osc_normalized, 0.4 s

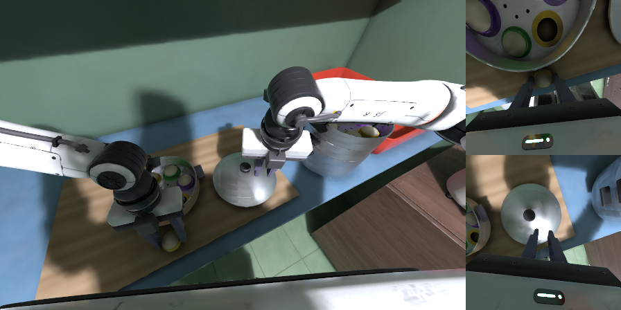R 386 -108 124, 20 -3 -98, -14 -99 0, 24. L 250 150 39, -21 -4 -98, 18 -98 0, 52. Base. Head -4 50. Camera 147 -5 489, 64 -4 -77, -7 -100 0

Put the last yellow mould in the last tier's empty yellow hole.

[0.000, 0.000, 0.000, 0.000, 0.000, 0.000, 0.62, -0.001, 0.000, 0.010, 0.000, 0.004, 0.000, 0.35, 0.000, 0.000, 0.000, 0.000, 0.000]
